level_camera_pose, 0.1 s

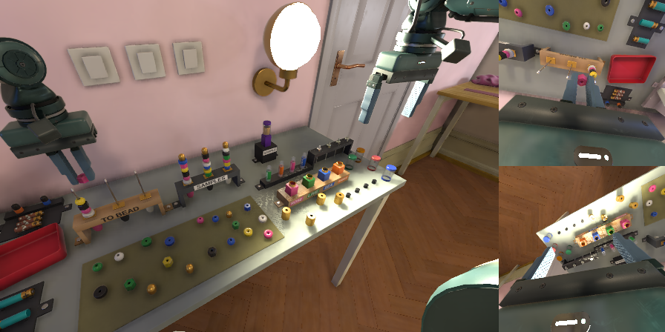R 303 177 436, 0 100 0, -96 0 -30, 110. L -339 263 327, 1 100 1, -88 1 -47, 17. Base. Camera 1209, 0 59 81, 100 0 0
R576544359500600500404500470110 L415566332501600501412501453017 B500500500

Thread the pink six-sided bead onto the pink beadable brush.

L408564331500600501415501447000
